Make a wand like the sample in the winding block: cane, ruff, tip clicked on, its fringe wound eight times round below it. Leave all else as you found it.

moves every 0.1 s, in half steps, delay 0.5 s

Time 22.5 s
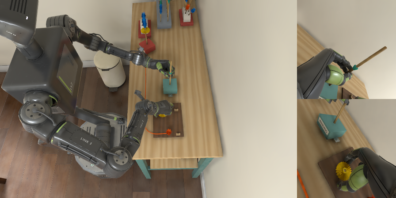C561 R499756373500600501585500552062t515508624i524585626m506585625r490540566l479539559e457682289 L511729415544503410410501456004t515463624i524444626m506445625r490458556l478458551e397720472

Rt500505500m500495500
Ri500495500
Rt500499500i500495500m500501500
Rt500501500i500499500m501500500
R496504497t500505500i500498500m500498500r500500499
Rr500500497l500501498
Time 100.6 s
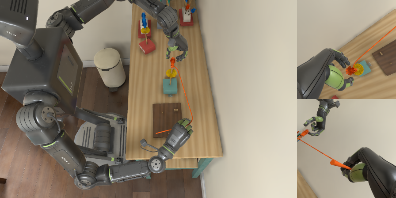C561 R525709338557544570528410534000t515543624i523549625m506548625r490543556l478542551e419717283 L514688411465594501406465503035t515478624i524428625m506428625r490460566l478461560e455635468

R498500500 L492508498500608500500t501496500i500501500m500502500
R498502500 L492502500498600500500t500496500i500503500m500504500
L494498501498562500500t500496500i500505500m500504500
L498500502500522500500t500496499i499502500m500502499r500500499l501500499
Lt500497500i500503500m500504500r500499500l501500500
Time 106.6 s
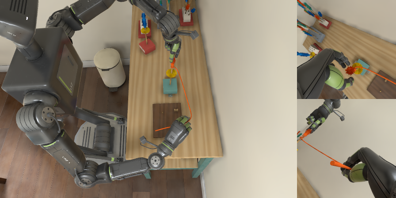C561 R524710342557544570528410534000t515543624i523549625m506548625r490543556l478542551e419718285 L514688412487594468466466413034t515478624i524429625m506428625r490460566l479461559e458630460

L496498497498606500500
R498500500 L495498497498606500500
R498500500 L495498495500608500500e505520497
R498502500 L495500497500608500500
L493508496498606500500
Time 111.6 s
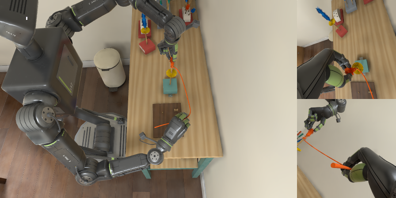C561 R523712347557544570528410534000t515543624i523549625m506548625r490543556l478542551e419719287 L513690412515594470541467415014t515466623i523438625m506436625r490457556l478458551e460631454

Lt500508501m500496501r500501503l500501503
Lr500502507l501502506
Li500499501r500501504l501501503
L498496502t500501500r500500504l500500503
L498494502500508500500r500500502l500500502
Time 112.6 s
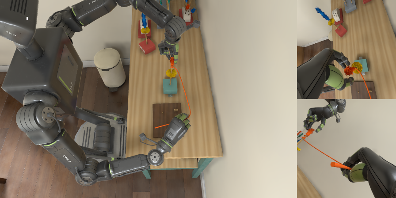C561 R523712346557544570528410534000t515543624i523549625m506548625r490543556l478542551e419719287 L514690412514594469540466415034t515477624i524428626m506429625r490459563l478460557e461632454

L502498498500606500500
L501498496498606500500e490510529
R498498502 L499500496498606500500
L499498496498608500500
R496500499 L499498496500608500500e496522518
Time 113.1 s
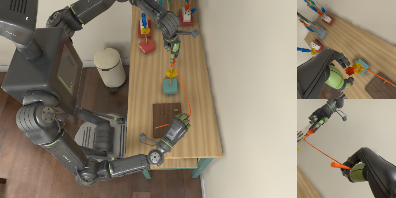C561 R523713346557544570528410534000t515543624i523549625m506548625r490543556l478542551e419719287 L514688412487594468464465413034t515478624i524429626m506429625r490459566l479461559e458630459

R498500500 L497498495500606500500
L497498495498606500500e500520508
L495498497498606500500
L495498497498606500500
R498500502 L493506496498606500500
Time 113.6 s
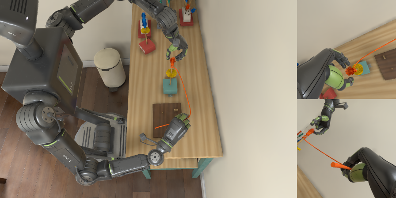C561 R523713346557544570528410534000t515543624i523549625m506548625r490543556l478542551e419719287 L514688412466594491409465476034t515478624i524429626m506429625r490460566l479460559e456634467

L493512496498606498500i500501500e517524479
L492508500500608498500t501495499i500504499m500503499r500500499e515516475
R496498499 L492500500500600500500t500496500i500506500m500505500r501500500e516516471
L494498499498562500500t500490500m500510500r501500500e510512482
L498502502500522500500i500504500m500504500r500500501
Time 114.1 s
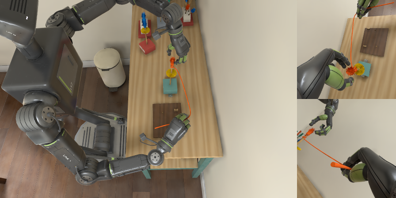C561 R523713346557544570528410534000t515543624i523549625m506548625r490543556l478542551e418719288 L514688412474594523431465564034t515478624i524429626m506429625r490460566l479460559e456640468

Lt500497500i500506500m500505500
Lt500497500m500503500
Lt501496499i500503499m500503499r500500499
Lt502489497i499503498m500504498r500500497l500500498
Lt502486495i499505497m500505497
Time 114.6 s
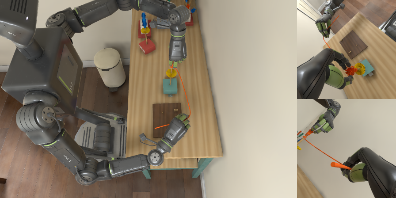C561 R523714346557544570528410534000t515543624i523549625m506548625r490543556l478542551e418719288 L514690411502594534506466594021t515471624i524434626m506436625r491460566l479460559e460644463

Lt501490497i499504499m500504498r500500497l501500497
Lt501490497i499506499m500506498r500500497
L496500501500492500500t501491498r500500497l501499498
R497498505 L498500502500454500500r500500497l500500498
R496496509 L499500504500416500500
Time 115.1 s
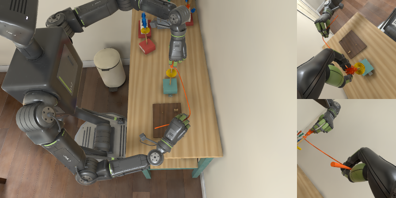C561 R523714346557544570528410534000t515543624i523549625m506548625r490543556l478542551e418720288 L514690412502594534506466594015t515468624i524437625m506438625r490460565l479460558e460644463

R496496511 L499500506500398500500t501488496i499506498r500500497l500500498e487482524
L501500506502394500500t501486496m500506498l500499498
R497498505 L501500504502392500500t501485495i499507498m500507497r500499498l500499498
R499498504 L501500504500392498500r500499498l500499498e490474508
R499498506 L501500504500394498500
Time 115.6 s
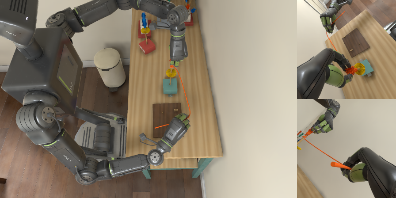C561 R523714347557544570528410534000t515543624i523549625m506548625r490543556l478542551e418720288 L514690411494594534484466592014t515468624i524438625m506439625r490460560l479460555e459644465

R497498505 L499500506500394500500r499499499l500499499
R497498505 L497500505502392502500
R497498504 L497500505502392502500e507478477
R497496504 L495502503502394500500t504485495i499505498r500498499
R497496504 L493502503502394500500
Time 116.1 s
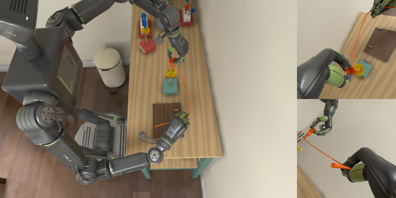C561 R523713348557544570528410534000t515543624i523549625m506548625r490543556l478542551e418720288 L514690412469594513413466536013t515467624i524438625m506439625r490459557l478459552e455638470

R497498505 L491500502500394502500e513490468
L491502502500392502500t507485495i499503499m499509497e514490464
R499498504 L492502500502392502500
R497496504 L490502498500392502500
R497496505e503496495 L491502496500392502500
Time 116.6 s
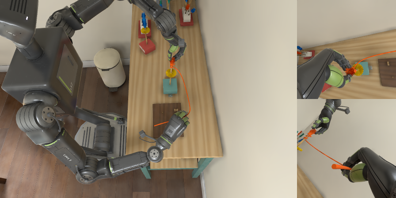C561 R523713350557544570528410534000t515543624i523549625m506548625r490543556l478542551e418720289 L514690412473594480423466445013t512467624i523440625m506438625r490458556l478458551e456633466

R497498505 L493502494500400502500t507484495
L495502495500438502500
hold
Lt509485495i499504499
hold
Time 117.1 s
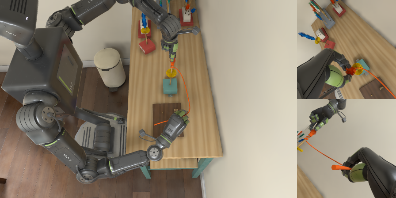C561 R522713351557544570528410534000t515543624i523549625m506548625r490543556l478542551e418720289 L513690413503594466506466406013t513468624i523440624m506439625r490457556l478458551e459631458

hold
R501498494
R502498488 L501502496
R502498488 L503502496
R502500492 L503502496t507488497i499504499m500506498
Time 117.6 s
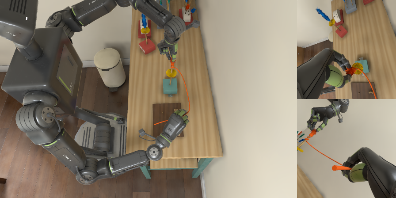C561 R522713351557544570528410534000t515543624i523549625m506548625r490543556l478542551e418720288 L513690413514594470540467415012t512467623i523440625m506439625r490457556l478458551e461632454

R501500494 Lt502496499i500501500m500502499
L500500498t500501500i500499500m500499500
Lt500503500i500497500m500497500
R498498502 L500500498t500505500i500495500m500494500
Lt502509500i500490500m500489500r500502504l501502502
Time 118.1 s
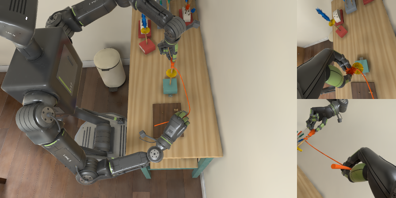C561 R523713349557543570528410534000t515543624i523549625m506548625r490543556l478542551e419720288 L513690412514594470540467415012t513467623i523439625m506439625r490457556l478458551e461632454

Li500491500m501489500r500501504l500501503
Li500495500m501494500r500502507l501502506
Lt501502501m501500501l500501504
L498496500r500500504
L498492500500506498500m500502500r500500502l500500502
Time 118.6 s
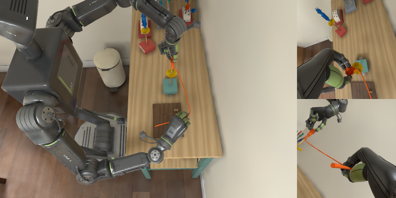C561 R523713349557544570528410534000t515543624i523549625m506548625r490543556l478542551e419720288 L514690412514594470540467415021t512471624i524435625m506435625r490457556l478458551e461633454

L500488502498544500500t501500500r500500502e494486507
R498496502 L502486502498586500500e490484516
R498494502 L504488503500604500500r500500502l500500501e489492522
L502494500500606500500e490502527
L502498498498606500500l501500501
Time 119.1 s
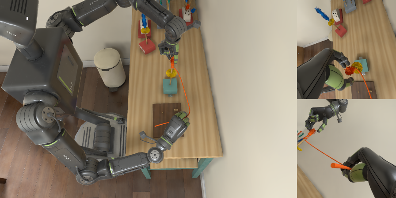C561 R523713348557544570528410534000t515543624i523549625m506548625r490543556l478542551e419720288 L514690412514594469540466415035t514478625i524429625m507428626r490459564l478461557e461633454

R498496500 L502500498498606500500
L502498498500606500500e490508527
R498494502 L501496496500606500500
L499498494498606500500
R498496500 L497500495498606500500e494518519
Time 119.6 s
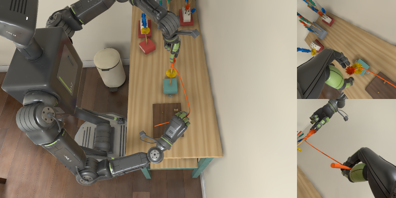C561 R523713348557544570528410534000t515543624i523549625m506548625r490543556l478542551e419719288 L514688412487594469464466413034t515478624i524429625m507429625r490459566l478461559e458630459

R498496500 L497498495498606500500
L496496497500606500500
R498494502 L495498497500606500500
L495500495498608500500e507520493
L493506496498608500500
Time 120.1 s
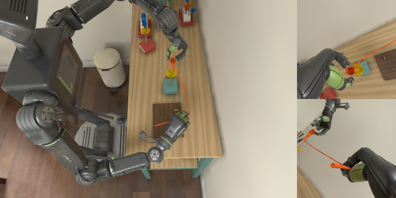C561 R523712349557544570528410534000t515543624i523549625m506548625r490543556l478542551e419719288 L514688411466594494407465485034t515478624i524429625m507429625r490459566l479461559e456634467

R498496500 L492510498498606498500t500497500i500503500m500503500
L492510500498606500500t500495499i500501500m500502500r500500499
R498494500 L492502500500600500500t500495500i500503500m500504500r500501500
L494500501500562500500t500496500i500509500m500504500
L496500501500522500500m500504500e504498491
